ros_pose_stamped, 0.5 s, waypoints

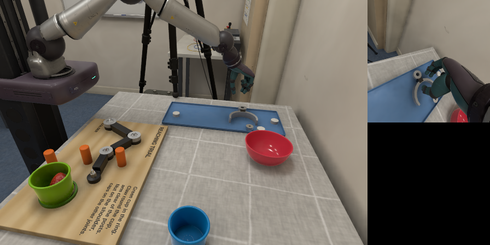R 747 207 126, -1 0 -100, 85 52 -1, 31, tips 15 23 124, 24 70 125, 6 70 125, -10 40 66, -22 39 59. Base. Camera 664 -700 498, -14 84 -52, 98 17 1
pose: {position: {x: 0.7471, y: 0.2073, z: 0.1261}, orientation: {x: -0.490, y: -0.872, z: 0.001, w: 0.007}}
gripper: {position: 0.0314}
thumb: {thumb_x: 0.0151, thumb_y: 0.0234, thumb_z: 0.1239}
index: {index_x: 0.0239, index_y: 0.0695, index_z: 0.1250}
middle: {middle_x: 0.0062, middle_y: 0.0700, middle_z: 0.1252}
ring: {ring_x: -0.0100, ring_y: 0.0399, ring_z: 0.0658}
little: {little_x: -0.0216, little_y: 0.0395, little_z: 0.0594}
base: {forward: 0.0000, left: 0.0000, turn_left: 0.000}

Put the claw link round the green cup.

pose: {position: {x: 0.7781, y: 0.2410, z: 0.0748}, orientation: {x: -0.478, y: -0.879, z: -0.002, w: 0.001}}
thumb: {thumb_x: 0.0153, thumb_y: 0.0235, thumb_z: 0.1239}
index: {index_x: 0.0239, index_y: 0.0694, index_z: 0.1249}
middle: {middle_x: 0.0062, middle_y: 0.0699, middle_z: 0.1251}
ring: {ring_x: -0.0101, ring_y: 0.0400, ring_z: 0.0659}
little: {little_x: -0.0215, little_y: 0.0397, little_z: 0.0591}
